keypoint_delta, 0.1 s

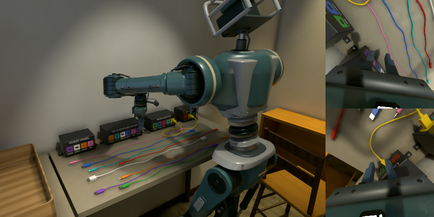R 208 525 1390, 1 100 0, -100 1 5, 30. L -116 525 1152, -1 100 0, -14 0 -99, 30. Base. Camera 609, 0 34 94, 100 -1 0

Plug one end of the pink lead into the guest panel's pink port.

R505502494498500492500500508 L467500472506500499493500500 B500500500
